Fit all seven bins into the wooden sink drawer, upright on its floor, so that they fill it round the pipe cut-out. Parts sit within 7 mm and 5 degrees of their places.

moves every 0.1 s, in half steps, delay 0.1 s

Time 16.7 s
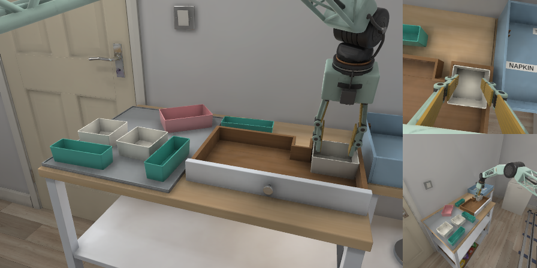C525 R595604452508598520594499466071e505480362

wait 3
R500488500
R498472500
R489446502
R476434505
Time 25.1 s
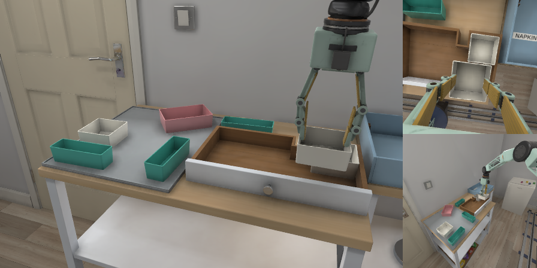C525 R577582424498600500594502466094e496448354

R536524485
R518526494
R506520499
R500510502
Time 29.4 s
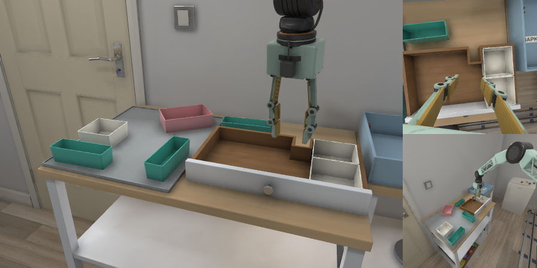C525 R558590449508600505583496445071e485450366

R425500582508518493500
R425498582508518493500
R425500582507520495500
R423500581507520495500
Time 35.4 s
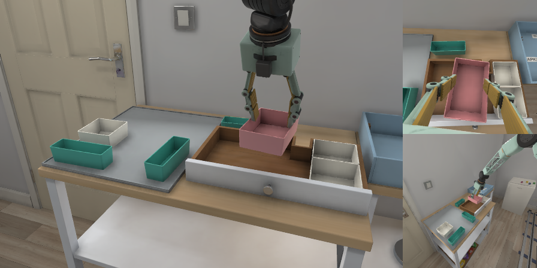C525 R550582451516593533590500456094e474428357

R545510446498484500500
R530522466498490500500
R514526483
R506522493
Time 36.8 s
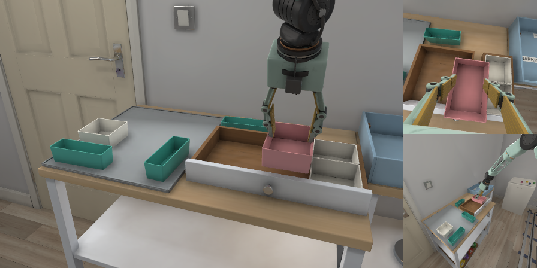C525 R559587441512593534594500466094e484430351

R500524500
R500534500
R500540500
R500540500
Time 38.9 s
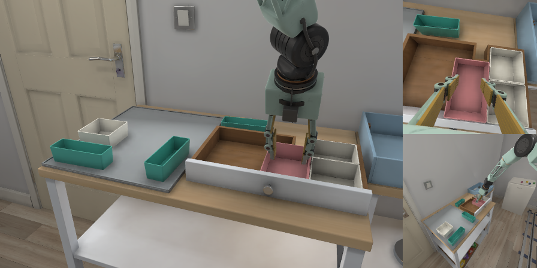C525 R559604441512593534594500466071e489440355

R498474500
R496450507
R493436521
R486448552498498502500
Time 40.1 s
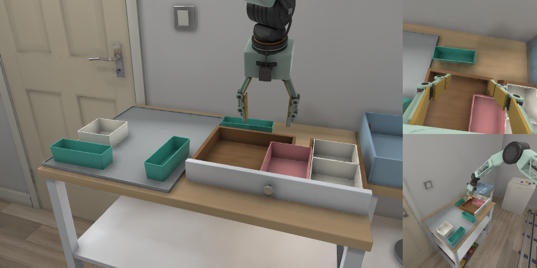C525 R548592478510595530595500469126e478451373

R471508604502498498500
R473506596502498500500
R477510585502498500500
R482520564
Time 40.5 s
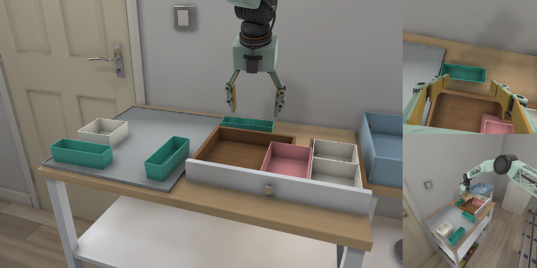C525 R542593500509595528596500470129e474468385

R489530541504498499500
R498530518
R501524506
R500512500
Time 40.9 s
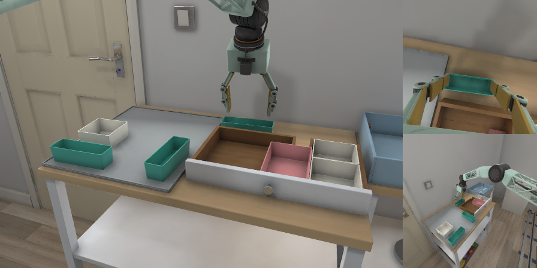C525 R540598509508596528596500471129e472481391

R500506500
hold
hold
hold
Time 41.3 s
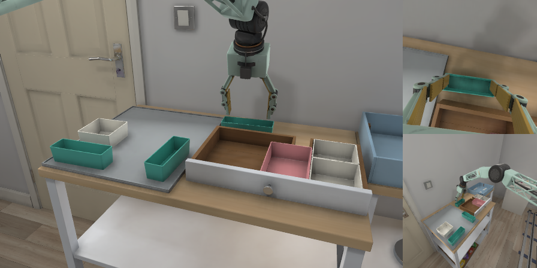C525 R540600509509595530596500472129e473480390

R500508500
R500518500
R500530500
R500536500
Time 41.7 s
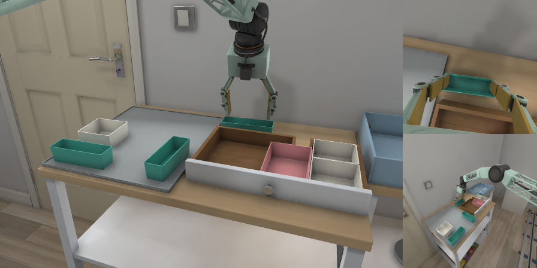C525 R540602509509595530596500472129e473481391

R500532500
R500522502500502500526
R500508500
hold
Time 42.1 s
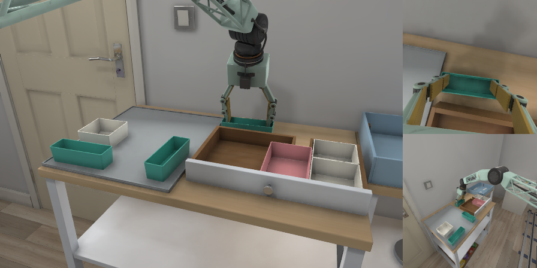C525 R540608509509595530596500471129e473485391

hold
hold
hold
R500498500
R500490500
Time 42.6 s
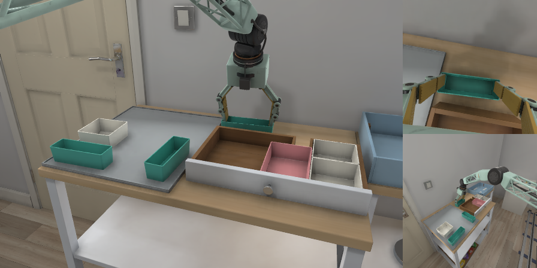C525 R540608509509595530596500471153e473485391

R500478500
R500458500
R500440500
R500422492
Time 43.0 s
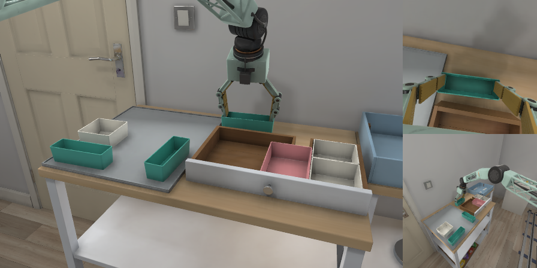C525 R540602509509595530596500471153e473482391

R504414480
R511430449
R520460420498502500500
R524484403500504502500
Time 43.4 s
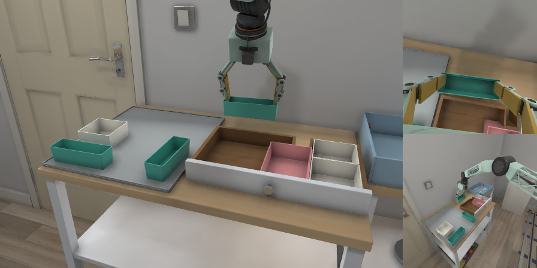C525 R541587502510595530596500471153e472468386

R522488402500506502500
R520492408
R517496424496504501500
R514508446
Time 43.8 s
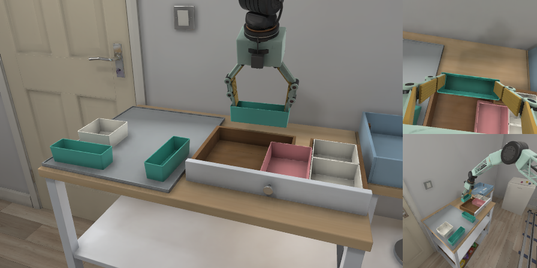C525 R546585483511594531595500467153e474450375

R508522465
R505526485
R501520494
R500510500
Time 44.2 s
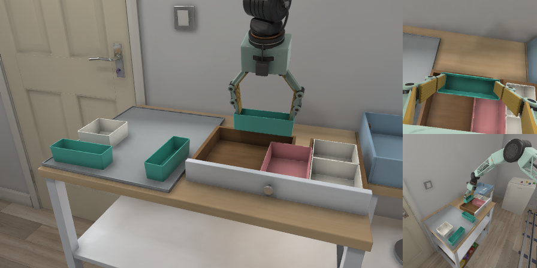C525 R547589476510595530594500467153e476447371

hold
hold
hold
R500508500
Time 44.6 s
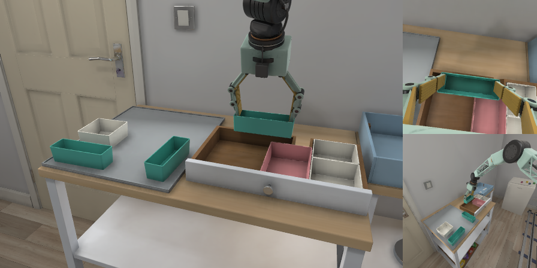C525 R547590476510595529594500467153e477448372

R498520498500502500500
R498532498
R500536500
R500538500
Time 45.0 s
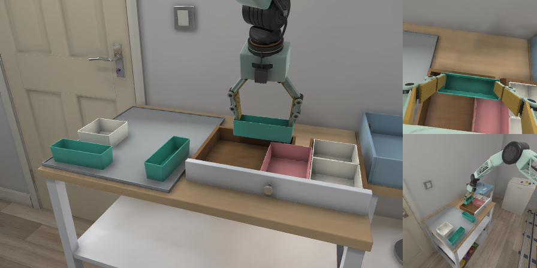C525 R547595476511595529594500466153e477450373

R500538500
R500538500
R500538500
R500530500
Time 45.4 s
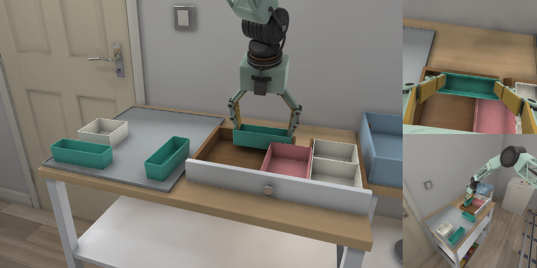C525 R547603476510595529594500466153e479455375

R500516500
R500508500
hold
hold
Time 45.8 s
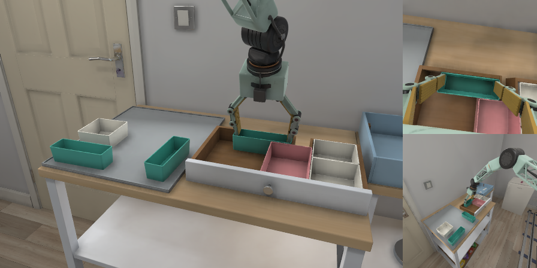C525 R547607476511595529594500466153e479457375

R500500500500500500490
R500500500500500500490
R500500500500500500490
R500500500500500500490
R500500500500500500484
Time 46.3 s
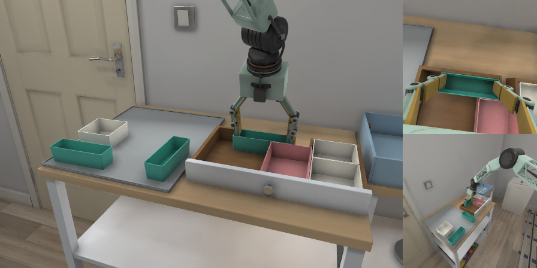C525 R547607476511595529594500466145e479457376

hold
hold
hold
hold
hold
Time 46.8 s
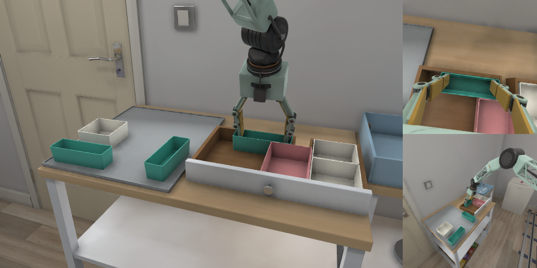C525 R547607476511595529594500466129e479457375

R500488500
R498472500
R496444499
R487426501
R456432507498500502500
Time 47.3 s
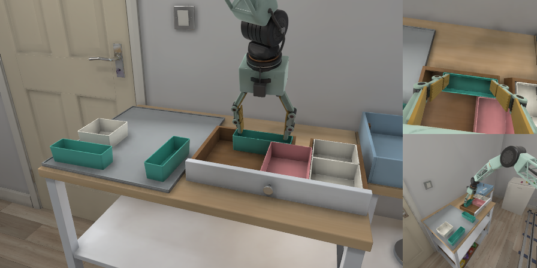C525 R547601476511595529594500466129e478454374

R419456513493498503460
R394484515491498502460
R390494517491500502460
R386500514491500504460
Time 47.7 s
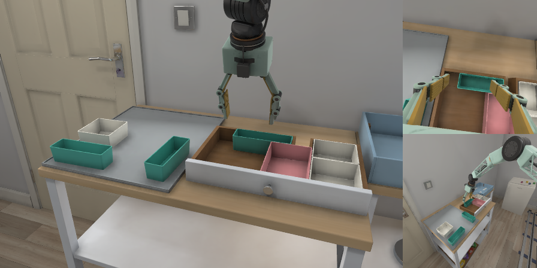C525 R533591478510596527594500466125e469443375

R388500516491498504460
R386498516491498504474
R386500516491498504500
R388502516490498506500
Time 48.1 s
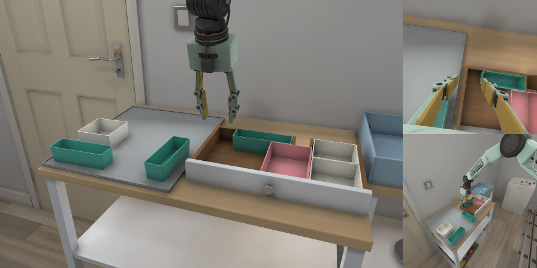C525 R509590481509597522594499467071e455438379

R390500515490498506500
R388498516491498504500
R387500518491498504500
R388500516491498504500
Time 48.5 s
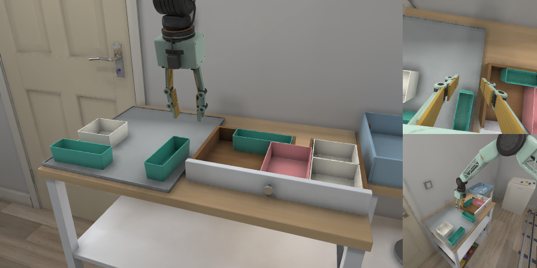C525 R485590485507598517595499468071e442436384

R390500515491498504500
R388498514493498505500
R388500516492500507500
R388500516490500506500
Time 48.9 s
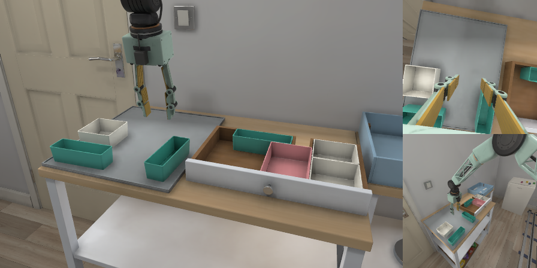C525 R462590488505599511595499469071e429435389

R388500516491498504500
R388500514493498505500
R390500515493498505500
R398500516493498505500
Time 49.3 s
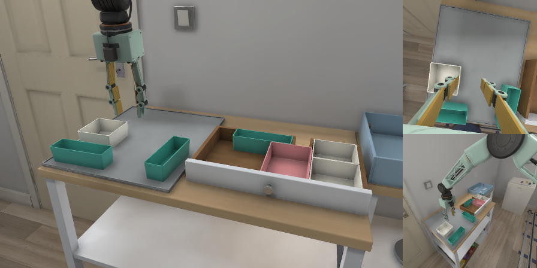C525 R438590492503600505595499469071e416437393

R407502514493500505500
R433514508495500505500
R456526507
R479530502
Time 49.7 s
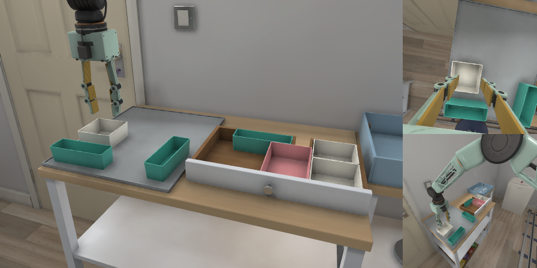C525 R419591495501600500595499469071e406440397

R492524500
R500514500
hold
hold
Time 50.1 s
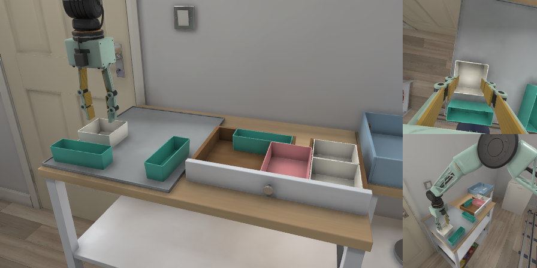C525 R416596495500600500595500470071e405443399

hold
hold
R500508500
R500518500
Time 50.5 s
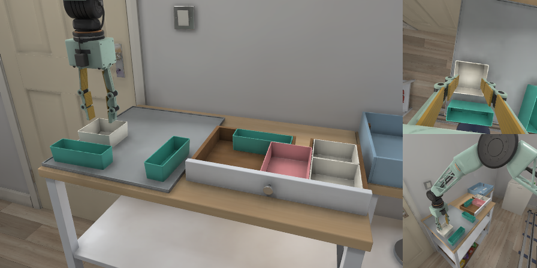C525 R416596495500600500595500470071e405443399

R500530500
R500536500
R500530500
R500520500500500500524
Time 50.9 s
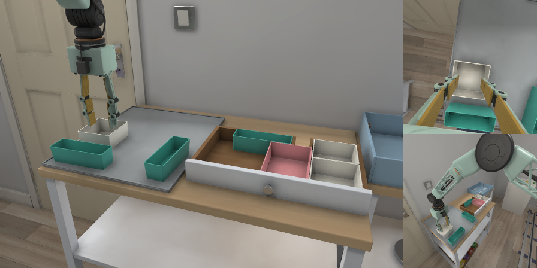C525 R416602495500600500595500470071e405446400

R500508500
hold
hold
hold
